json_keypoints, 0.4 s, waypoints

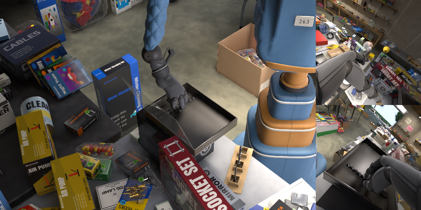R 345 -505 223, 0 1 -100, 71 71 0, 9, tips 17 34 122, 25 60 124, 6 59 123, -13 41 58. L 581 79 520, -6 -86 -50, -99 -2 16, 96, tips 17 13 122, 29 -106 124, 6 -107 125, -18 -107 121. Camera 1415 -426 1311, -70 -10 -71, -8 100 -6
{"right": {"points": [344.8, -505.4, 342.8, 334.4, -515.0, 222.8, 355.1, -494.2, 222.9], "thumb": [16.9, 33.7, 122.1], "index": [24.7, 60.2, 124.3], "middle": [5.6, 58.9, 123.4], "ring": [-13.3, 40.8, 58.1]}, "left": {"points": [588.2, 182.7, 580.9, 523.4, 78.1, 529.8, 637.8, 80.7, 511.0], "thumb": [16.8, 12.6, 122.0], "index": [29.1, -105.9, 123.5], "middle": [5.6, -106.9, 124.6], "ring": [-18.0, -107.0, 121.0]}}

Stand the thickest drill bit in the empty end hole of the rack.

{"right": {"points": [343.4, -504.3, 383.7, 339.3, -506.3, 263.4, 353.7, -492.3, 264.3], "thumb": [19.6, 54.5, 114.1], "index": [23.8, 48.0, 119.9], "middle": [5.6, 49.1, 118.9], "ring": [-13.3, 41.7, 56.7]}, "left": {"points": [587.9, 182.9, 581.0, 523.1, 78.2, 530.0, 637.6, 80.7, 511.3]}}
